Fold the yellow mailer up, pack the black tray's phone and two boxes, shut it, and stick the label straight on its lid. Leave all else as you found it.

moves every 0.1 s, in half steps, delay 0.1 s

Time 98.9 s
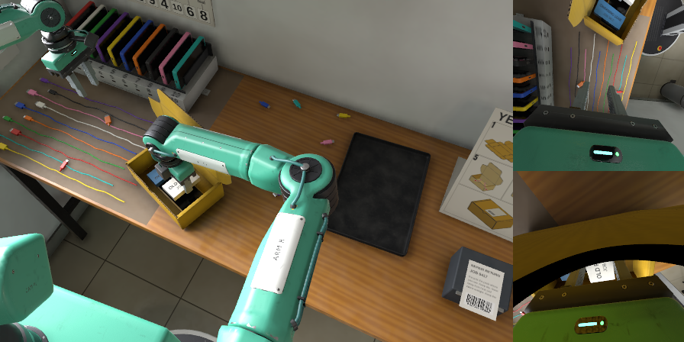C559 R438753391500600500568500427050e516675343 L386703435512598487453494412036e314640376

R501512498
hold
hold
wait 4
R494466492 L507496484
R489432484502502501500 L515496467503496499500
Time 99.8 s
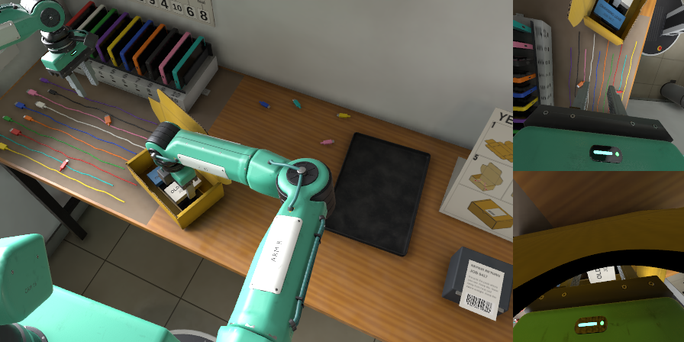C559 R438758392500600500568500427062e515677343 L386703435512598487453494412036e314640376

R486402472502506501500 L521494454503494499500
R493390462499512502493 L524492445501494498500
R517396447498528506500 L527492444500494500500
R543412432498546508489e574452465 L527494444500494500500e501500498
R563422422497560510500 L529494442503496499500e494492492
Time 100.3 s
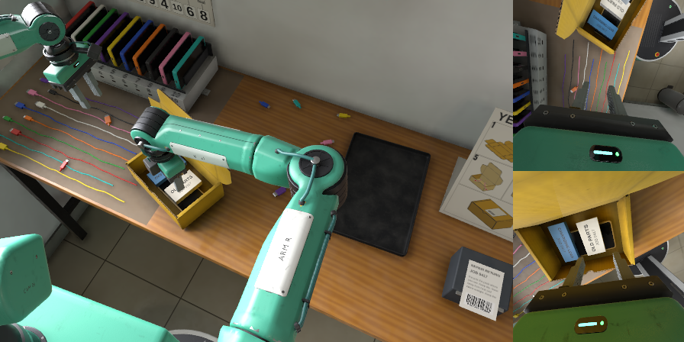C559 R437734384498600500560501420055e522664341 L391702424513599489457496410036e310639374

R573426419496566511495 L527494442503494499500
R581428425496566511500 L527492444501494498500
R590432437494564511496 L527494444501494498500
R600432451494562511500 L525494443501494498500
R605438461495560509500 L524494445501494498500
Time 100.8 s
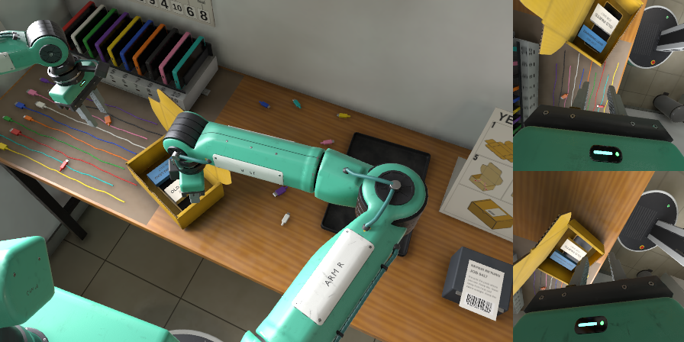C559 R457714365489599502506503400038e548654324 L398701409515599492462498408036e308637371

R593446472496552507500e571480412 L522494452500496500500
R573458477498540508500e551484426 L519496462500496500500
R540476488499522504500 L509498480
R513492494497508501497 L502498492
R500500500
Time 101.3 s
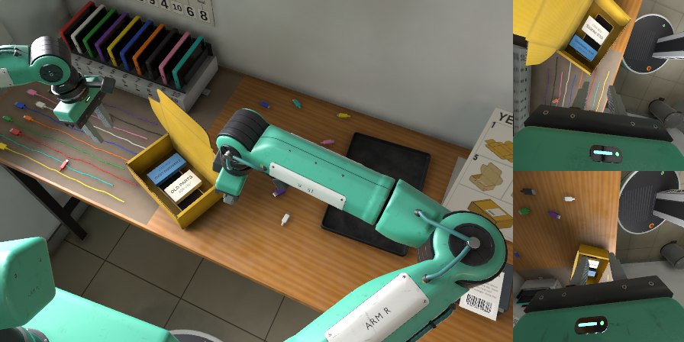C559 R478702358483598505466499406038e565650303 L404700398516599493466499406036e308636371

hold
hold
hold
hold
hold
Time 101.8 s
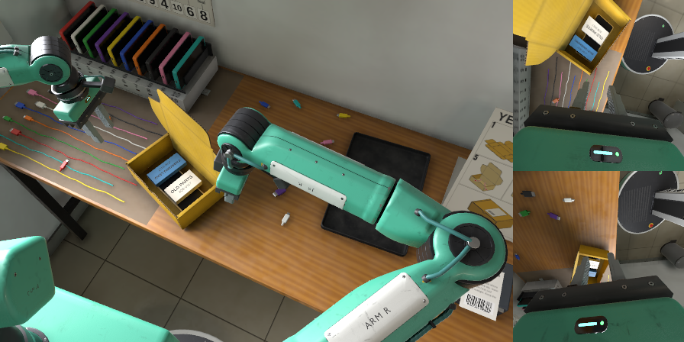C559 R478702358483598504465498406035e565650303 L404700398516598492466498406036e308636371

hold
L501498498
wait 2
B499502498
B497510492
B494520483
B491531475
